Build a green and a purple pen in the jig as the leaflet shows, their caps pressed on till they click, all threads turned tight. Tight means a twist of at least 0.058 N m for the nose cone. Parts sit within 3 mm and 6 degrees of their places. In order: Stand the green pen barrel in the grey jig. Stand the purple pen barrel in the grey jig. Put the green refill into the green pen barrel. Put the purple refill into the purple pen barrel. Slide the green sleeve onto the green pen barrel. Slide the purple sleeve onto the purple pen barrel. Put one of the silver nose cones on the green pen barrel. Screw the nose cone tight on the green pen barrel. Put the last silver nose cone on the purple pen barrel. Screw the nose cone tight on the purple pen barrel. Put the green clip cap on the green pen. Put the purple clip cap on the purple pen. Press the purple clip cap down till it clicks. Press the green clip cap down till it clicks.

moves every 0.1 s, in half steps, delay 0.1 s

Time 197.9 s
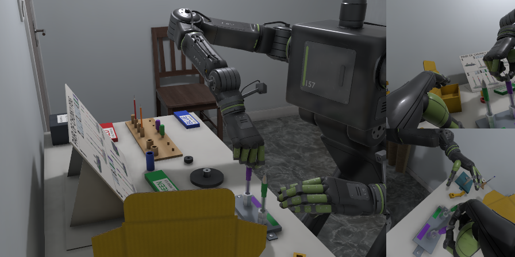C523 R530621466499600500535501406002t518535606i519557608m506545563r490543556l478542551e491545552 L553622427428562532570565531096t515512623i521394624m504394625r487393622l472396602e652639464

R501500504500562500500
R499500503500566500500
R499500503500576500500
R501500502502588499500
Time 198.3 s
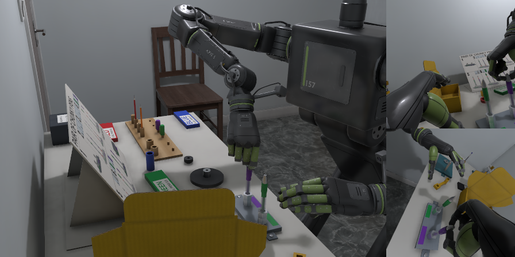C523 R530621467499600501490501400002t517535606i519557608m506545563r490543556l478542551e491547549 L553622427428562532570565531096t515512623i521394624m504394625r487393622l472396602e652639464

R501500504502600499500e516512424
R501500504501608502500
R503500503501612502500e538510396
R503500503503612501500
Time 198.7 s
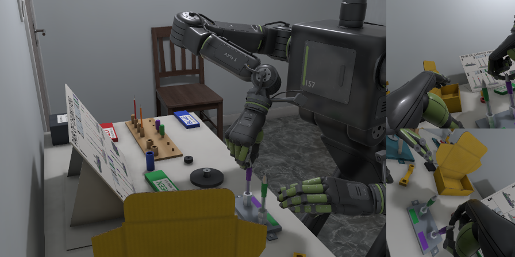C523 R531621467500600501426501433002t517535606i519557608m506545563r490543556l478542551e496550531 L553622427428562532570565531096t515512623i521394624m504394625r487393622l472396602e652639465

R504500505502612499500e543524414
R506500504502610499500e548504422
R506500504502590499500e544486441
R503500503502566499500
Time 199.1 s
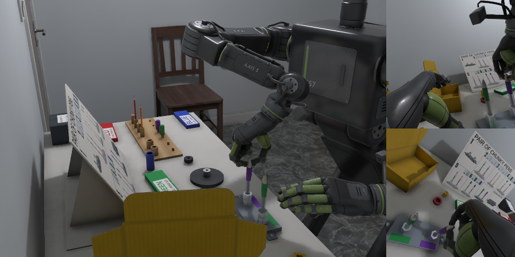C523 R531621467501600500400501505002t517535606i519557608m506545563r490543556l478542551e505550516 L553622427428562532570565531096t515512623i521394624m504394625r487393622l472396602e652639465

R501500504502536499500e509520484
R501500504502514499500
hold
hold
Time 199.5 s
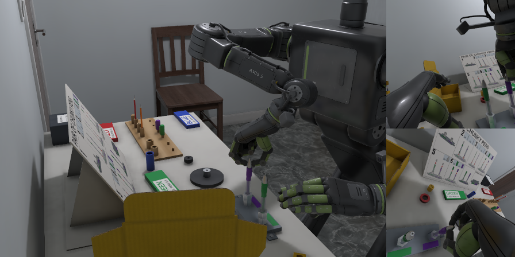C523 R531621467501600500404501528002t517535606i519557608m506545563r490543556l478542551e506553514 L553622427428562532570565531096t515512623i521394624m504394625r487393622l472396602e652639465

R503500501502498499500t502507497i501493497
R503500501501492497500t500502499i500497499
R501500502499474498500t500499500i500501500e499470509
R499500503498452501500t500496501i500503500e494454519
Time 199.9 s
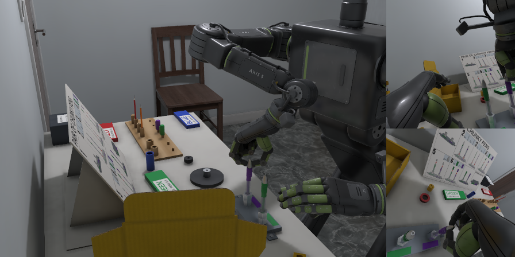C523 R532621467502600501403502524002t518534607i519557608m506545563r490543556l478542551e506550514 L553622427428562532570565531096t515512623i521394624m504394625r487393622l472396602e652639465

R497498503500424500500t500495501i500505500
R497498503500402500500
R497498503497392499500t500499499i499503500m500499504r500499502l500499501
R499496503497390499500t500501499i499502500m500499506r500500504l501498505
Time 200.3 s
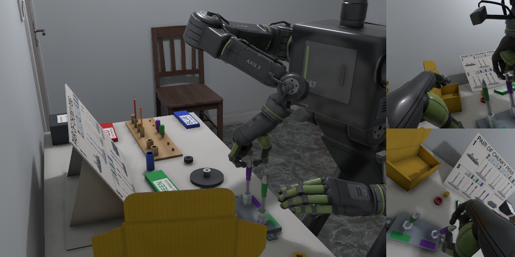C523 R531621467501600501406501465010t518529607i519562608m506545563r490543556l478542551e500545526 L553622427428562532570565531096t515512623i521394624m504394625r487393622l472396602e652639465

R500496500498388501500m500500506r500499504l500499504e456492600
R500496500498392501500m500500506r500497504l501499503
R500496500497402499500m500499505r500497504l500500502e476492586
R498498501497414499500m500499504r500499505
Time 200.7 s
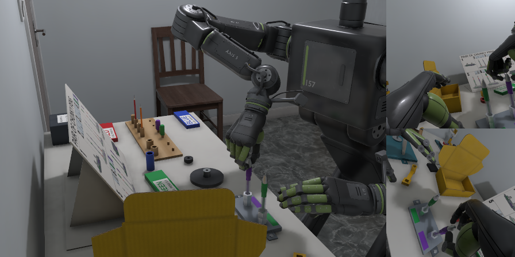C523 R531621467500600501460501408009t518530606i518564608m506544571r490540561l478540555e493543545 L553622427428562532570565531096t515512623i521394624m504394625r487393622l472396602e652639465

R497498499499426498500m500500502l500500502
R499498498499436498500e506468517
R499498498499446498500m500500501l501500502
R500498500500452500500
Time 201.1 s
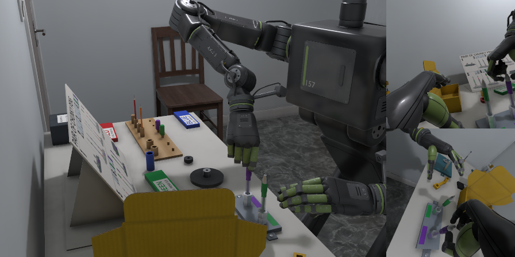C523 R531621467500600501512501401009t518530606i518564608m506544573r490540566l478540558e493537550 L553621427428562532570565530096t515512623i521394624m504394625r487393622l472396602e652639465

R500498500498454501500e502496499
R501496497498454501500l500499501
R500498500500450500500
R501498502500446500500
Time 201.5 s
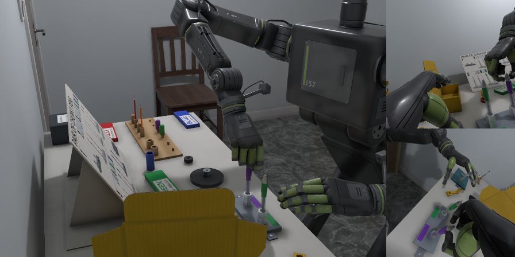C523 R530621466500600500544500410008t518530606i518564608m506543574r490540566l479539559e492541550 L553622427428562532570565531096t515512623i521394624m504394625r487393622l472396602e652639465

R501498504499442498500
R503498501499436498500
R504500500498426501500
R504500499498414501500e509544443
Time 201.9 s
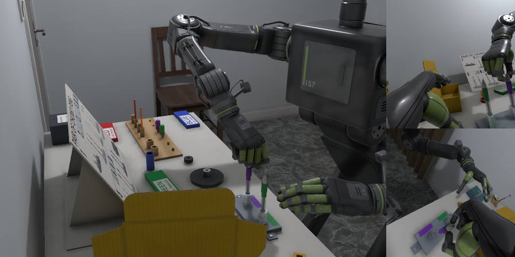C523 R530621466501600500578500438008t518530606i518564608m506543574r490540566l479539559e490557548 L553622427428562532570565531096t515512623i521394624m504394625r487393622l472396602e652639465

R504498500500402500500
R504498500500394500500e528526413
R505500502499390503500
R503498503499388503500e545506402
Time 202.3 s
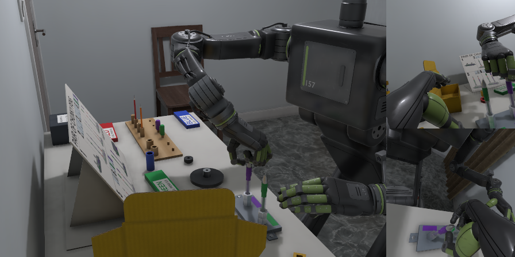C523 R531621466501600500600499505008t518530606i518564608m506543574r490540566l479539559e495563531 L553621427428562532570565531096t515512623i521394624m504394625r487393622l472396602e652639465

R503498503501388502500e550494411
R501498504501390502500
R501498504501408502500
R500498504501432502500e530492461
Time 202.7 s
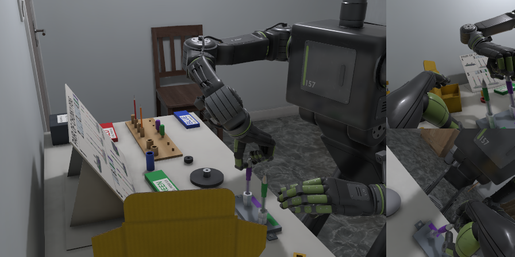C523 R532621466502600500566499575008t518530606i518564608m506543574r490540566l479539559e504563515 L553622427428562532570565531096t515512623i521394624m504394625r487393622l472396602e652639465

R498500505499462503500
R500498504499486503500
hold
hold
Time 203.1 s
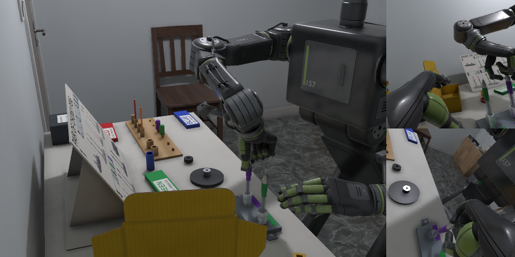C523 R532621466501600500546500589008t518530606i518564608m506543574r490540566l479539559e506561513 L553622427428562532570565531096t515512623i521394624m504394625r487393622l472396602e652638465

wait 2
R500500504
R500500506
R500500506
hold
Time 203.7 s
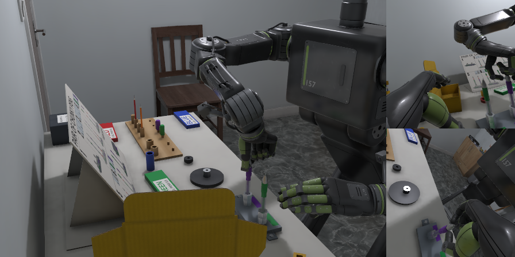C523 R532621467500600500546500589008t518530606i518564608m506543574r490540566l479539559e506561513 L553622427428562532570565531096t515512623i521394624m504394625r487393622l472396602e652639465

hold
Rt500504500i500496500
R501498502500502500500t500505500i500495500
R501498502500504500500i501495500
Ri501495500
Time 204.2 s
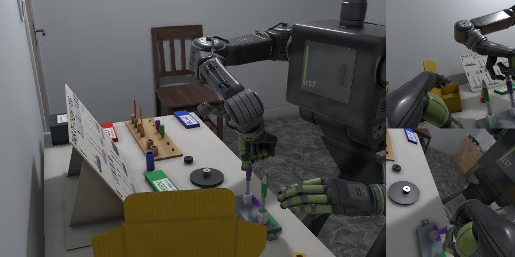C523 R532621467500600500547500588003t518534606i518560608m506543574r490540566l479539559e506562513 L553622427428562532570565531096t515512623i521394624m504394625r487393622l472396602e652638465

R500498504500504500500t500497499i500499499
R500498504500508500500t500501498i500496497m500500499r500500499l500500499
R501498502500524500500t501506496i501494496m500500497r500500497l501500497
R500498500500546500500t501509496i501493496e484500521
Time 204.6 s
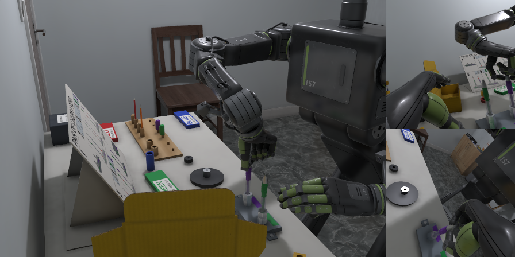C523 R532621467500600500552500586002t518533606i518558607m506543573r490540565l478539559e505562514 L553622427428562532570565531096t515512623i521394624m504394625r487393622l472396602e652638465

R498498501498574501500t501507497i501494497m500500497r500500497l501501497
R496498501498596501500t501508497i501492497m500500497r500500497l501501497e455504563
R497498503499606498500m500500497
R497498503499608498500m500500497r500500497l500500498e455496587 Le499504498
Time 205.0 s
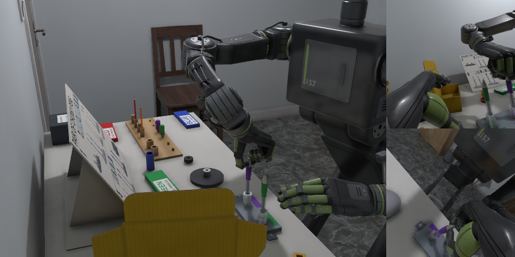C523 R532621466500600500590500543001t517535606i518557607m506544569r490540561l479540555e497563526 L553622427428562532570565531096t515512623i521394624m504394625r487393622l472396602e652638465

R499498503500608500500m500500497l500500498
R499498503498606501500m500500497r500501497l500500498e469476588
R499498503498602501500
R498498505498592501500t502509496m500500497l500501499
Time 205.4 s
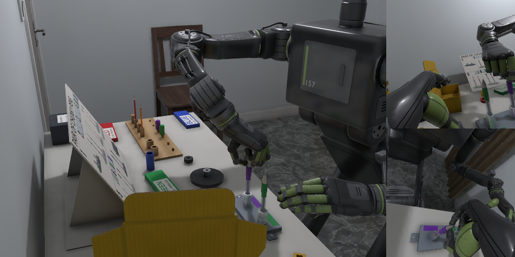C523 R531621466500600500594500467000t517535606i518557608m506544566r490541558l479540552e490558544 L553622427428562532570565531096t515512623i521394624m504394625r487393622l472396602e652639465

R500498504497578499500m500501498r499501499e495452549
R499498503497568499500
R499498503500562500500
R501498504500558500500m500501499r500501499l500501499
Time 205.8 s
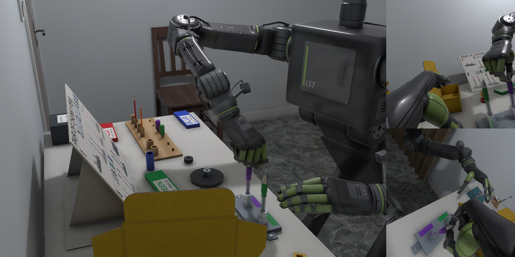C523 R530621466500600500562499422001t518535606i518557608m506544563r490542557l479541552e490547552 L553621427428562532570565531096t515512623i521394624m504394625r487393622l472396602e652639465

R501498504500552500500
R501498504500546500500e514456493
R501498504502544499500
R501498504502544499500
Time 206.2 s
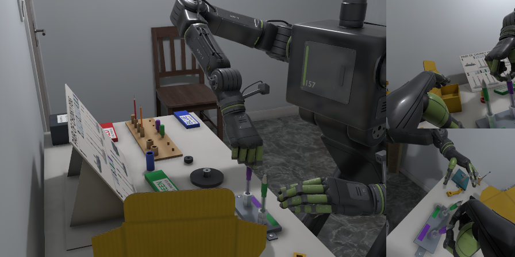C523 R531621467500600500530500405001t518535606i518557608m506545562r490542556l478542551e493537550 L553622427428562532570565531096t515512623i521394624m504394625r487393622l472396602e652639465

R500498504501548502500
R501498504501556502500
R501498502500566500500
R501498502500576500500
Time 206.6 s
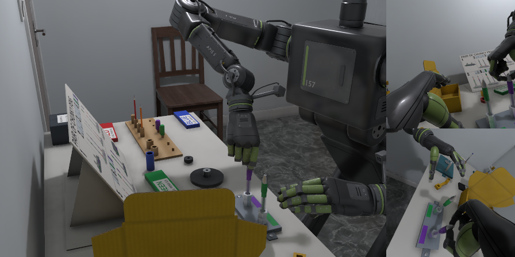C523 R531621467500600501493501400001t518535606i518557608m506545562r490542556l478542551e492542549 L553622427428562532570565531096t515512623i521394624m504394625r487393622l472396602e652639465

R501500504500590500500e511516438
R503500503500604500500
R503498503501608502500
R503498503503608501500e543512399
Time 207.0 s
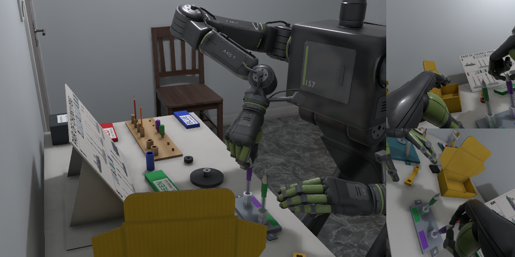C523 R531621468501600500432501427001t518535606i518557608m506545562r490542556l478542551e496545533 L553622427428562532570565531096t515512623i521394624m504394625r487393622l472396602e652639465

R503500503503610501500e546510406
R503500503503608501500e547510419
R506500504502608499500
R505498502502604499500e528552449
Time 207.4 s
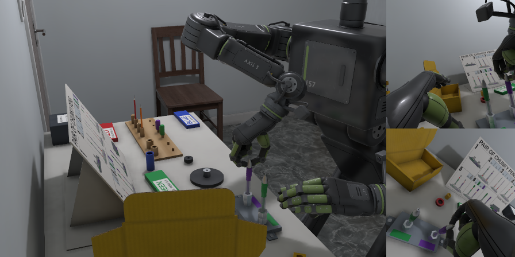C523 R531621468500600500400500497001t518535606i518557608m506545562r490542556l478542551e505549516 L553622427428562532570565531096t515512623i521394624m504394625r487393622l472396602e652639465

R503498503502588499500e515568467
R503500503502564499500
R503500503500534500500
hold
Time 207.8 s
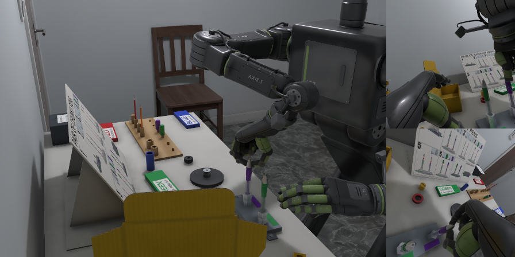C523 R532621468501600500415500552001t518535606i518557608m506545562r490542556l478542551e508558511 L553622427428562532570565531096t515512623i521394624m504394625r487393622l472396602e652639465

hold
hold
hold
Rt501506497i501493496
R501498502500494500500t500502499i500498499
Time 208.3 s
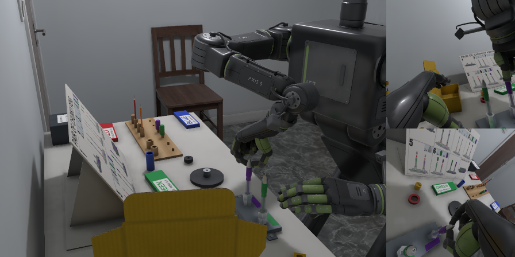C523 R532621468500600500415500553001t518535606i518557608m506545562r490542556l478542551e508558511 L553622427428562532570565531096t515512623i521394624m504394625r487393622l472396602e652639465

R499498503500476500500t500499500i500501500
R499498503500454500500t500497500i499503500e490476514
R499498503500426500500t500495500i499505500e487448524
R498498505500404500500
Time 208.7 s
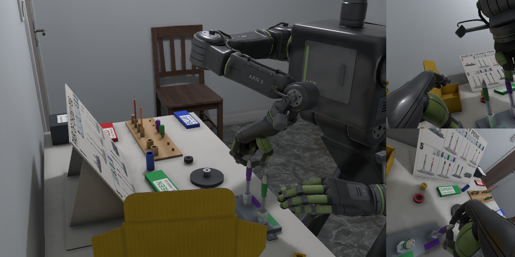C523 R532621468500600500405500531005t518533606i518560608m506545562r490542556l478542551e506553514 L553622427428562532570565531096t515512623i521394624m504394625r487393622l472396602e652639465

R498496505500394500500t500499500i500503500m500499503r500499502l500499501
R497498503499394498500m500499506r500497503l501497503
R498498501499394498500r500499506l500498505
R498498501500394500500m500500506r500499504e457488593
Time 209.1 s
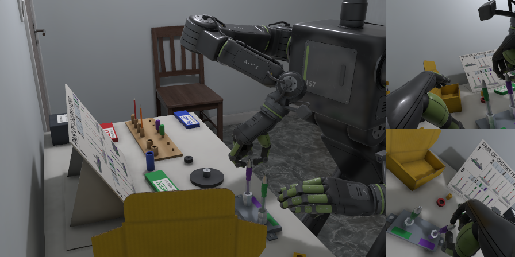C523 R531621468501600501410501456008t518531606i518563608m506544567r490540559l479539553e497548529 L553622427428562532570565531096t515512623i521394624m504394625r487393622l472396602e652639465

R498498501500394500500m500500506r500500503l500500502
R498498501498394501500m500499505r500500502l501500502e473490593
R498496501497404499500r500500502
R498496501499420498500r500500502
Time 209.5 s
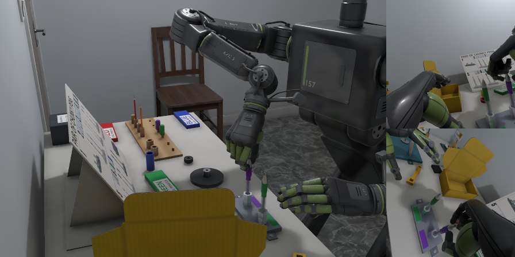C523 R531621468499600501467500406008t518531606i518564608m506543573r490540563l478539557e492545547 L553621427428562532570565531096t515512623i521394624m504394625r487393622l472396602e652639465

R499498498499432498500t500499500r500500502l500500502
R499498498499440498500r500500502e507470512
R499498498499448498500l500500502
R499498498498454501500
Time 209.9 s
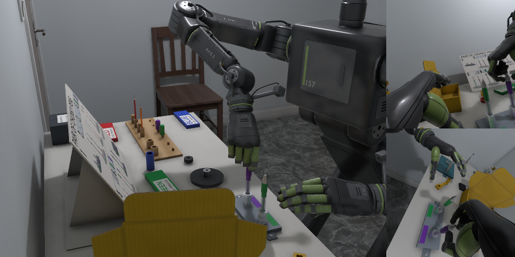C523 R531621467500600501515501401008t518530606i518564608m506543574r490540565l478539559e492539551 L553622427428562532570565531096t515512623i521394624m504394625r487393622l472396602e652639465

R500498500498456501500
R500498500500454500500
R500498500500450500500
R503498501500446500500
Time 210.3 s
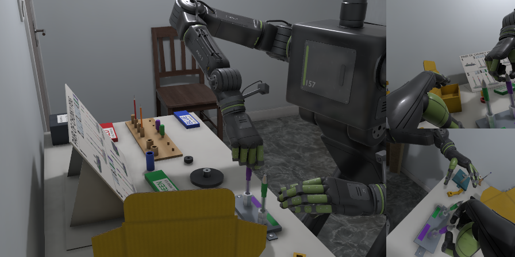C523 R530621467500600500547500412009t518530606i518564608m506543574r490540566l478539560e491544552 L553622427428562532570565531096t515512623i521394624m504394625r487393622l472396602e652639465

R503498503500440500500
R503498501500436500500
R503500501500426500500e501552463
R504500499498416501500
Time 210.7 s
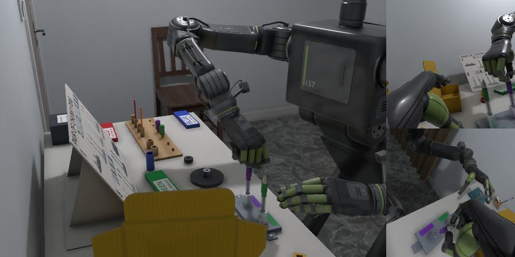C523 R531621467500600500580500440009t518530606i518564608m506543574r490540566l478539560e490557547 L553622427428562532570565531096t515512623i521394624m504394625r487393622l472396602e652639465

R504498499498404501500e519532425
R504498500500396500500
R505498502500392500500e537510405
R503498503500392500500
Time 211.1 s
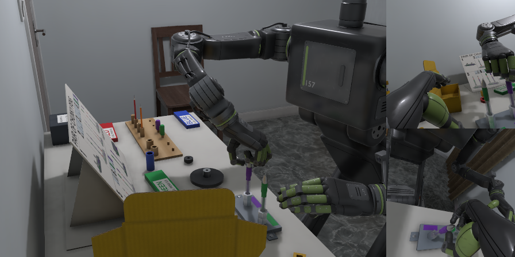C523 R532621466501600500600499508009t518530606i518564608m506543574r490540566l478539560e495563531 L553622427428562532570565531096t515512623i521394624m504394625r487393622l472396602e652639465

R502498506501392502500e548486416
R502500506499396503500
R501498504499414503500e539484445
R501498504501438502500
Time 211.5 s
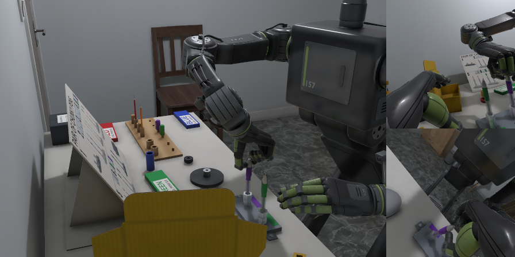C523 R532621466501600499566500575009t518530606i518564608m506543574r490540566l478539560e504561516 L553622427428562532570565531096t515512623i521394624m504394625r487393622l472396602e652639465

R500498504501466502500
hold
hold
hold
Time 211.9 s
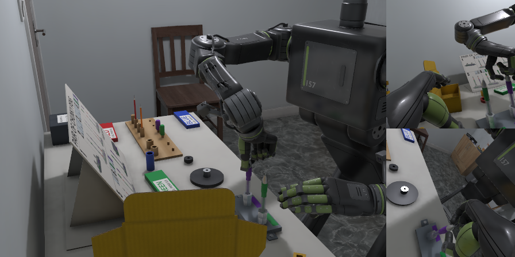C523 R532621467501600500549500587009t518530606i518564608m506543574r490540566l478539560e506560513 L553622427428562532570565531096t515512623i521394624m504394625r487393622l472396602e652639465

Rt500505500i501495499
R501498502500502500500
R501498502500504500500i500495500
R501498502500504500500i500495500
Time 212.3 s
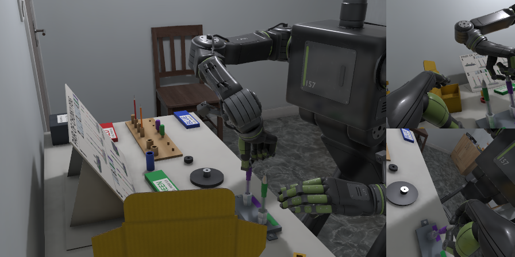C523 R532621467501600500550500586002t518534606i519559608m506543574r490540566l478539560e506560513 L553622427428562532570565531096t515512623i521394624m504394625r487393622l472396602e652639465

R499498503500504500500t500499499i500499499
R499498503500506500500t501503498i501496497m500500498r500500498l501500498
R501500502498524501500t501507496i501494496m500500497r500500497
R501498502498546501500m500500497r500500497l501500497
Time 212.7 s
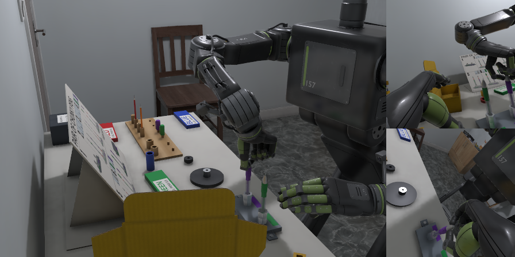C523 R532621466500600500557500582001t518534605i519557607m506543572r490540564l479539558e505561515 L553622427428562532570565531096t515512623i521394624m504394625r487393622l472396602e652639465

R499498503500574500500t500508497i501492497m500500497r500500497e468504546
R496498501500596500500m500500497r500500497l501500497
R496498501500606500500t501508497i502491496m500500497r500500497e454498579
R496500501497608499500m500500497r500500497l500500498e457490584
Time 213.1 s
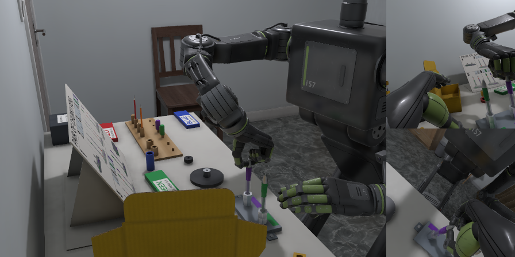C523 R532621466500600500595500532000t517535606i519557608m507543568r490540561l479539555e497561527 L553622427428562532570565531096t515512623i521394624m504394625r487393622l472396602e652639465

R496500501497610499500m500500497r500501497l500500498
R497500503500608500500e469476590
R498500505500602500500m500500497r500501498l500501498
R500500504498594501500
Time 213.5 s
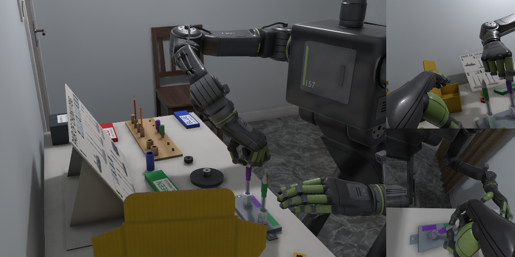C523 R531621466500600500589501455000t517535606i520557608m507543565r491541558l479540553e490556545 L553622427428562532570565531096t515512623i521394624m504394625r487393622l472396602e652639465

R500500504497580499500e498442546
R500500504497568499500m500501499r499501499l500501499
R499500503498560501500
R501500504501556502500
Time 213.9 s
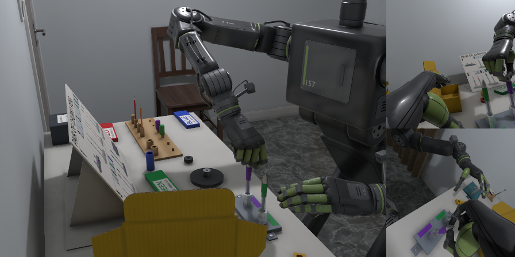C523 R530621466500600499554499416001t517535606i520557608m507544563r490541557l478541551e492542551 L553622427428562532570565531096t515512623i521394624m504394625r487393622l472396602e652638465

R501500504500550500500m500501500r500502499l500501499e533418479
R501500504500542500500e519456489
R502500506502540499500e499502503
R500500504502542499500
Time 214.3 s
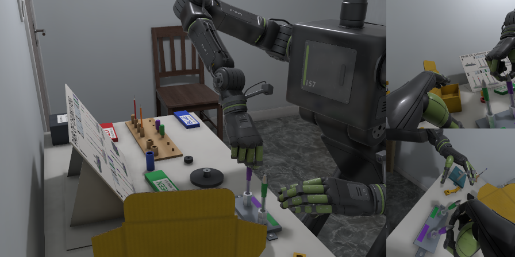C523 R531621467499600500525500403001t517535606i520557608m507545563r490543556l478542550e496532548 L553622427428562532570565531096t515512623i521394624m504394625r487393622l472396602e652639465

R499500503500546500500
R499500503500550500500
R500500504500564500500
R500500504500582500500
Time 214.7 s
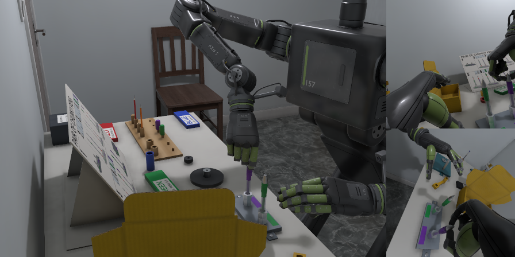C523 R530621467500600500487501401001t517535606i520557608m507545563r490543556l478542550e493540548 L553621427428562532570565531096t515512623i521394624m504394625r487393622l472396602e652639465

R501500504500596500500e512520434
R501500504501604502500
R503500503501608502500e537510399
R503500503501610502500
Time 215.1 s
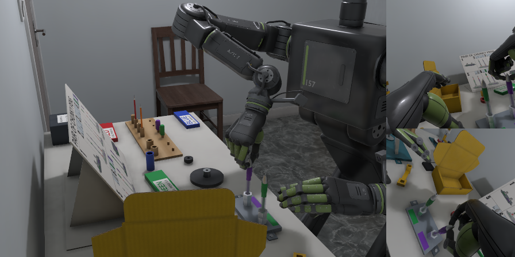C523 R531621468501600500424500435001t517535606i520557608m507545563r490543556l478542550e497543532 L553622427428562532570565531096t515512623i521394624m504394625r487393622l472396602e652639465

R503500503503610501500e547514408
R504500505502610499500e550510417
R505500502502610499500t503508496i501491495e539532432
R505500502502606499500e522582449
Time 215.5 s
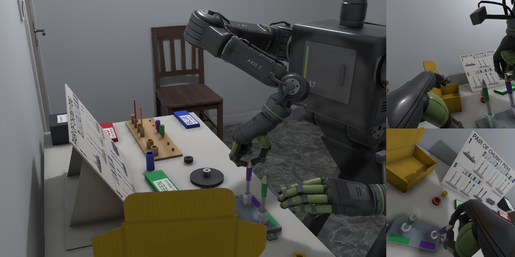C523 R531621468500600499400500509001t517535606i520557608m507545563r490543556l478542550e506547516 L553621427428562532570565531096t515512623i521394624m504394625r487393622l472396602e652638465

R503500503502588499500e512584468
R502500506502566499500
R503500503502538499500
hold
